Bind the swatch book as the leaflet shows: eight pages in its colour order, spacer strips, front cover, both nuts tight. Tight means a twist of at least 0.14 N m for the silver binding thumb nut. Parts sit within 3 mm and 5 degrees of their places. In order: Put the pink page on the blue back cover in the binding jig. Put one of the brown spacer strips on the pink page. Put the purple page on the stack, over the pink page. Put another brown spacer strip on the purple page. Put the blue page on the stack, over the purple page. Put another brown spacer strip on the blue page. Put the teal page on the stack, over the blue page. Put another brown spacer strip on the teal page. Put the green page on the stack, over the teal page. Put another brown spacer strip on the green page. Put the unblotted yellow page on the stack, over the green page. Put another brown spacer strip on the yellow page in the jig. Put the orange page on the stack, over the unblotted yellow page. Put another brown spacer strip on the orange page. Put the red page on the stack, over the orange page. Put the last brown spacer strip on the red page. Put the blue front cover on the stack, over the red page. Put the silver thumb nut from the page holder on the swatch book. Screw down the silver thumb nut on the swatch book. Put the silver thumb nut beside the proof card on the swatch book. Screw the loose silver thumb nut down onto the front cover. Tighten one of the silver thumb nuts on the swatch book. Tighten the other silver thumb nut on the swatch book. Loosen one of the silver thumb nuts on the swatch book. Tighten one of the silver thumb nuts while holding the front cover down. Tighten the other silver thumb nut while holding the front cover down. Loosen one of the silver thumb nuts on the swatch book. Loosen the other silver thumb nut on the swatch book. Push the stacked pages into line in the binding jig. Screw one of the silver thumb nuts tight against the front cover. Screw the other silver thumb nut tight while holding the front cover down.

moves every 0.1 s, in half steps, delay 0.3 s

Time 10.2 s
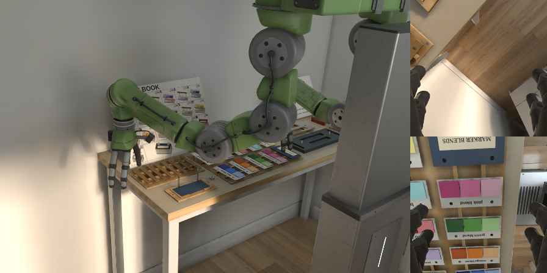C523 R570657616500600500560500420125t518429647i518570647m482570647r482430647e616606555 L442651531500600500485500401126t518574647i518426647m482426647r482574647e510610502

R509536521502498501500
R508526515
R505514507
hold
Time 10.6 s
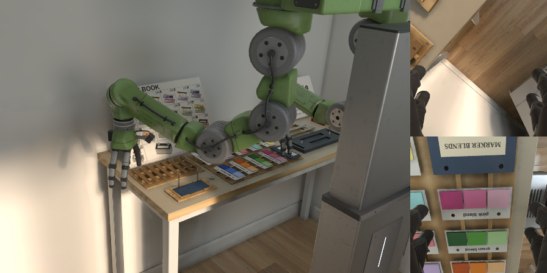C523 R571665620500600499560499420125t518429647i518570647m482570647r482430647e615607556 L442651531500600500485500401126t518574647i518426647m482426647r482574647e510610502

hold
hold
hold
hold
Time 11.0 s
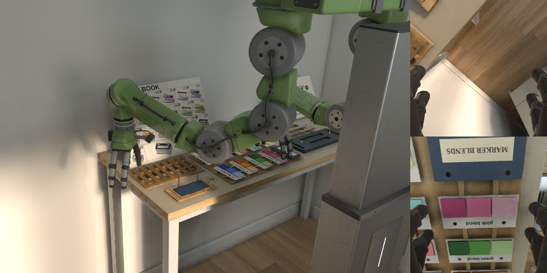C523 R572667622500600500561500421125t518429647i518570647m482570647r482430647e615608557 L442651531500600500485500401126t518574647i518426647m482426647r482574647e510610502

R503498499
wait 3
R501508498
R501518498
R503524499
R503526499
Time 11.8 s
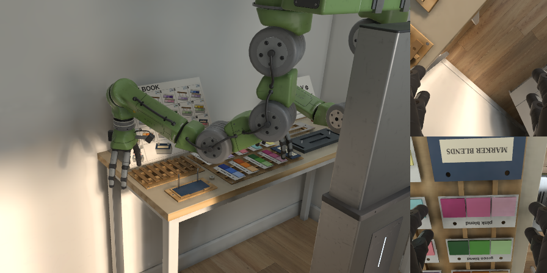C523 R572667622500600500561500421125t518429647i518570647m482570647r482430647e615608557 L442651531500600500485500401126t518574647i518426647m482426647r482574647e510610502

R503524499
R503518499
R501508498500500500500
R501502498
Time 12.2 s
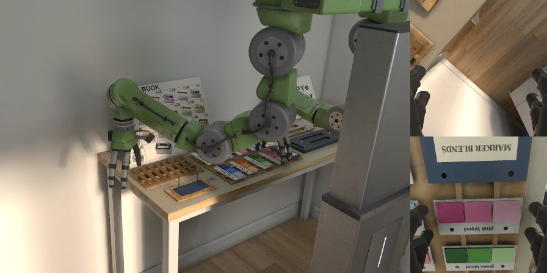C523 R572672622500600500561500421125t518429647i518570647m482570647r482430647e615610557 L442651531500600500485500401126t518574647i518426647m482426647r482574647e510610502

hold
Rt500503500i500498500m500498500r500502500
Rt500505500i500496500m500496500r500504500
Rt500505500i500496500m500496500r500504500
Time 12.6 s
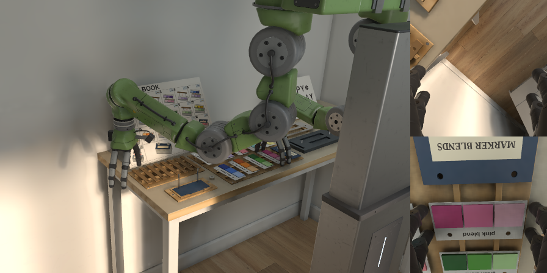C523 R572675621500600500561500421125t518429647i518570647m482570647r482430647e615610557 L442651531500600500485500401126t518574647i518426647m482426647r482574647e510610502

Ri500496500m500496500r500504500
Rt500498500i500501500m500501500r500504500
Rt500502501i500495501m500495501r500504501
Rt500506502i500490503m500490503r500509503
hold
Rt500505501i500491502m500491502r500510502
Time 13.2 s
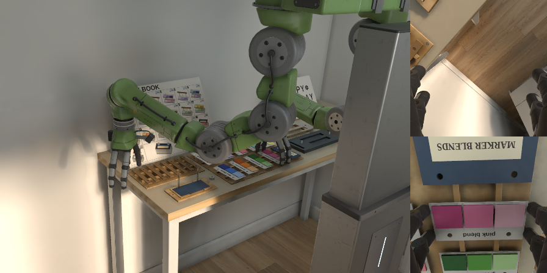C523 R572675621500600500561500421118t518433647i518567647m482567647r482434647e615610557 L442651531500600500485500401126t518574647i518426647m482426647r482574647e510610502

Ri500492502m500492502
hold
Rr500509502
hold
R503498499
R503488499
R501474498
R494456494500504500500
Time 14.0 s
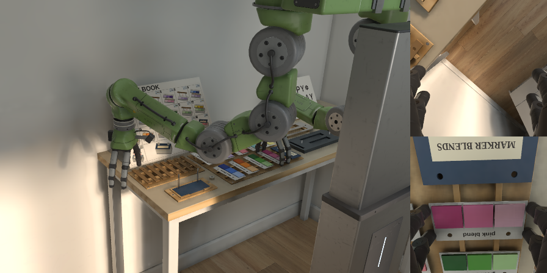C523 R572675621500600500561500421116t518434647i518566647m482566647r482434647e615610557 L442651531500600500485500401126t518574647i518426647m482426647r482574647e510610502

R483444486500510500500
R456456467500522500500
R431474451500536500500
R419482444500544500500
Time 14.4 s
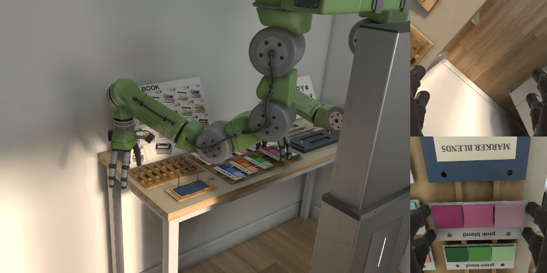C523 R572669621500600500560500420116t518434647i518566647m482566647r482434647e615609557 L442651531500600500485500401126t518574647i518426647m482426647r482574647e510610502

R415484443497546501500
R413484442497546501500
R414486440499544502500
R416486441499544502500
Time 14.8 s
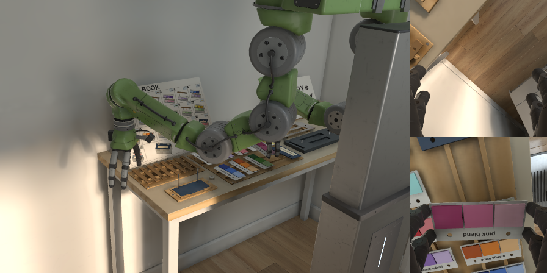C523 R558662612501600501539501408116t518434647i518566647m482566647r482434647e612608557 L442651531500600500485500401126t518574647i518426647m482426647r482574647e510610502

R416484441499546502500
R413484442499546502500
R413486442499544502500
R416488441499544502500
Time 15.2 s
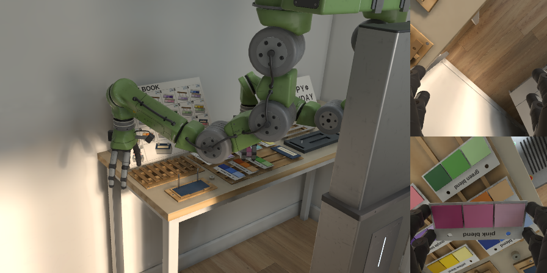C523 R539659599501600500506500400116t518434647i518566647m482566647r482434647e603609558 L442651531500600500485500401126t518574647i518426647m482426647r482574647e510610502

R415490443499546502500
R415492443498546504500
R415494443500546504500
R415496443501546503500
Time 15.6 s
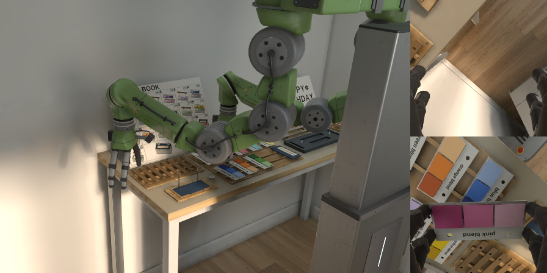C523 R520656586501600500472501404116t518434647i518566647m482566647r482434647e590607559 L442651531500600500485500401126t518574647i518426647m482426647r482574647e510610502

R419498444499544502500
R429498450499538502500
R442498460500530504500
R459498471500522504500
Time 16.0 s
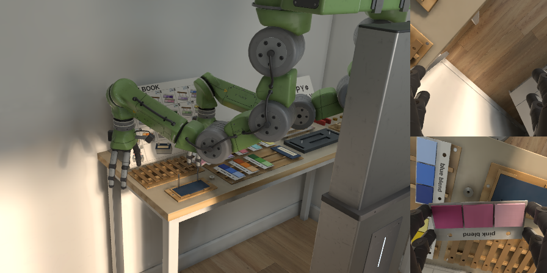C523 R501656574501600501440501420116t518434647i518566647m482566647r482434647e575604557 L442651531500600500485500401126t518574647i518426647m482426647r482574647e510610502

R476498482499516502500
R489496492
hold
hold
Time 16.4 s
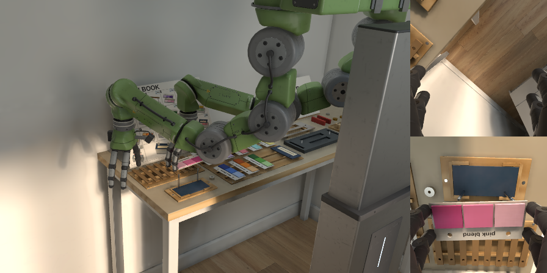C523 R488656564501600500423501436116t518434647i518566647m482566647r482434647e564599554 L442651531500600500485500401126t518574647i518426647m482426647r482574647e511610502

hold
R502500501499500502500
R504500497
R512500491
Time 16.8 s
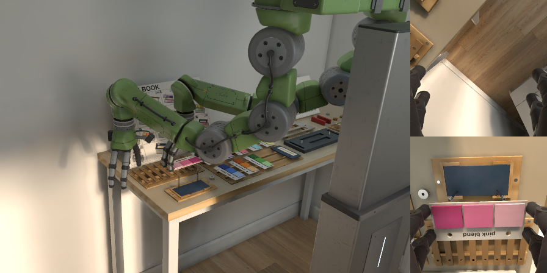C523 R486655563501600500421501439116t518434647i518566647m482566647r482434647e562598554 L442651531500600500485500401126t518574647i518426647m482426647r482574647e511610502

R519502481
R530506471
R535510465
R527518471
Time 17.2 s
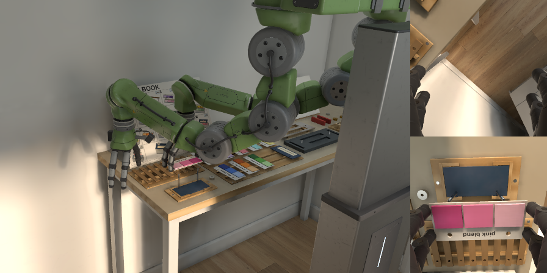C523 R486656563500600500421500439116t518434647i518566647m482566647r482434647e563599554 L442651531500600500485500401126t518574647i518426647m482426647r482574647e511610502

R516520484500502500500
R507514495
R503504499
hold
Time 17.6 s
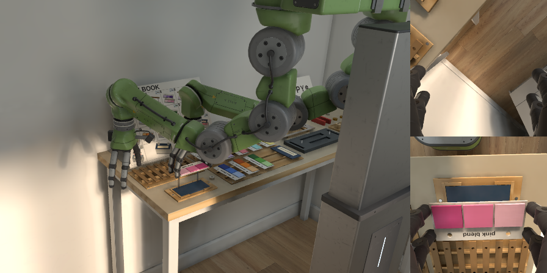C523 R492658556500600500421500439116t518434647i518566647m482566647r482434647e569604551 L442651531500600500485500401126t518574647i518426647m482426647r482574647e511610502

hold
hold
hold
hold
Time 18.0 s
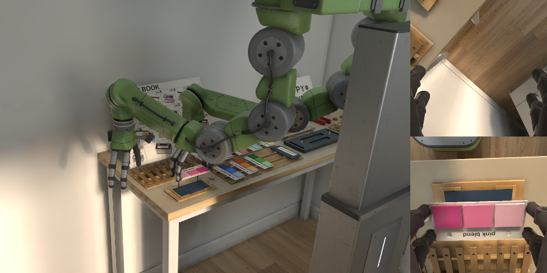C523 R493660556500600500420500440116t518434647i518566647m482566647r482434647e570605550 L442651531500600500485500401126t518574647i518426647m482426647r482574647e510610502

R503496499
hold
hold
hold
R504506500
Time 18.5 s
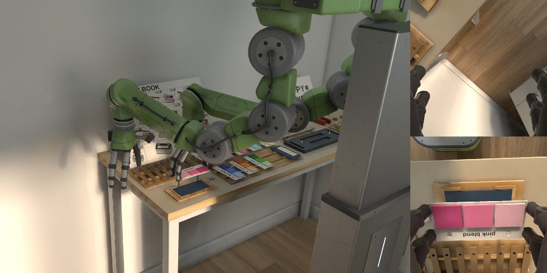C523 R493660555500600500420500440116t518434647i518566647m482566647r482434647e570605550 L442651531500600500485500401126t518574647i518426647m482426647r482574647e510610502

R504514500
R503516499
R503514499
R503514499
R502514501
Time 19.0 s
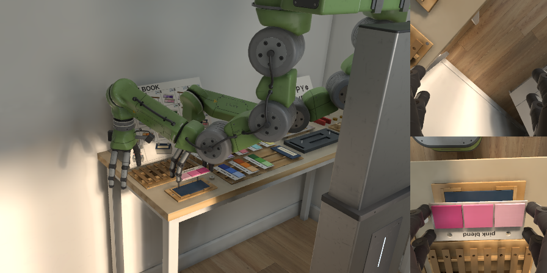C523 R493662556500600500420500440116t518434647i518566647m482566647r482434647e570605550 L442651531500600500485500401126t518574647i518426647m482426647r482574647e510610502

R502528501
R503544499
R503540499t500506501i500493501m500493501
R503526499t500504501i500495501m500495501r500507502
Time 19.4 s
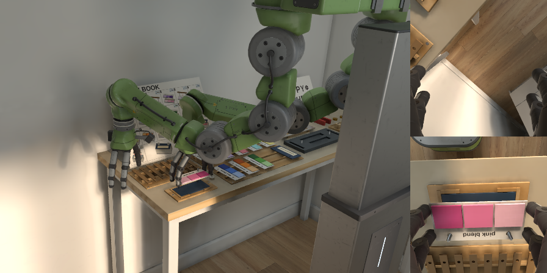C523 R493665556500600500420500440116t518434647i518566647m482566647r482434647e570606550 L442651531500600500485500401126t518574647i518426647m482426647r482574647e510610502

R503512499t500501500i500498500m500498500r500502500
Rt500499500i500500501m500500501r500499500
Rt500498500i500501501m500501501r500498500
Rt500498500i500502500m500502500r500498500
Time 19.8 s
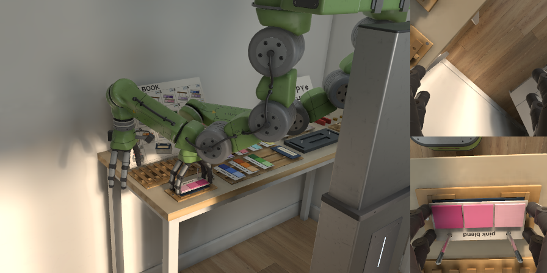C523 R493673555500600500420500440116t518434647i518566647m482566647r482434647e570607550 L442651531500600500485500401126t518574647i518426647m482426647r482574647e510610502

Rt500498500i500502500m500502500r500498500
hold
Rt500499500
hold
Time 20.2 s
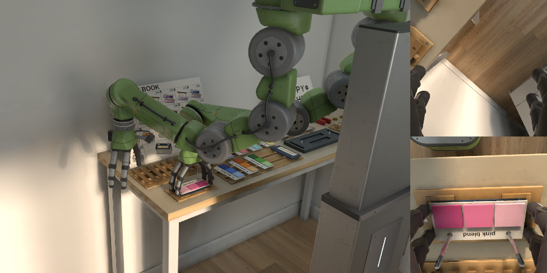C523 R493674555500600500420500440120t518432647i518568647m482568647r482432647e570608550 L442651531500600500485500401126t518574647i518426647m482426647r482574647e510610502

hold
R502484501 L503500506499494502500t500498501i500503501m500502501r500497501
R502468501 L504504514499490502500t500493502i500510503m500510503r500490503
R502446501i500499500m500499500 L505508525500484500500t500499501i500502501m500502501r500498501
R505430503501496498500t500499500r500499500 L506514535500478500500t500494502i500509503m500510503r500491503
R513430523501484498500i500500499m500500499 L506518544500472500500t500502498i500497498m500497498r500503498
